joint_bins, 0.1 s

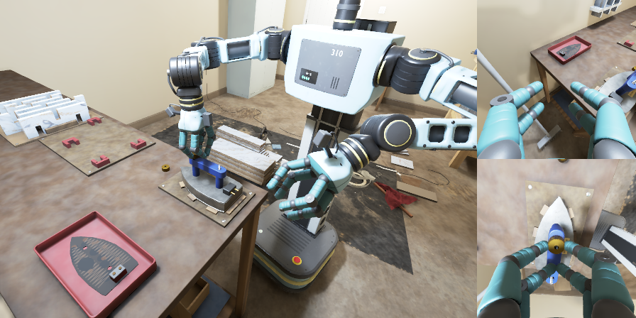R joints 82 27 -80 77 88 -91 -149, 540 -101 126, -4 11 -99, -95 -30 0, 20, tips 19 -18 130, 19 18 130, -19 7 127, -19 -8 127. L joints 71 72 -79 120 -124 36 -58, 564 200 179, 72 -39 -57, -48 -88 0, 39, tips 19 28 131, 19 -28 131, -19 -28 131, -19 28 131. Torso joints 697. Base. Camera 866 359 491, -60 -57 -57, -71 70 5

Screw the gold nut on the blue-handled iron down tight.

129 128 127 129 125 131 170 8 128 126 130 128 129 131 128 130 133 128 125 133 128 128 128 128 128 128 128 90 128 128 128 128 128 128 128 128 128 128 128 128 128 128 128 128
